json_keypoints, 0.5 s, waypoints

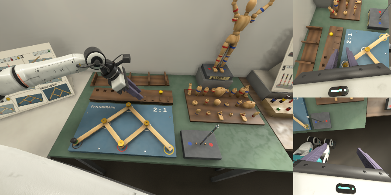R 280 -342 300, 0 0 -100, 0 -100 0, 128. L 516 167 120, 27 -47 -84, -86 -50 0, 33. Base. Head 16 50. Camera 144 21 564, 62 18 -76, 28 -96 0
{"right": {"points": [280.0, -342.0, 420.1, 280.1, -268.1, 300.1, 280.0, -416.1, 300.2]}, "left": {"points": [483.6, 223.5, 221.2, 493.3, 154.0, 120.4, 538.8, 180.6, 120.2]}, "base": [0.0, 0.0, 0.000], "head": [0.281, 0.868]}

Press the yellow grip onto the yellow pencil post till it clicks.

{"right": {"points": [280.1, -342.0, 419.6, 280.1, -268.0, 299.6, 280.1, -416.0, 299.6]}, "left": {"points": [592.4, 128.5, 181.9, 616.1, 62.6, 80.9, 655.5, 97.7, 81.0]}, "base": [0.2, 0.0, 0.000]}
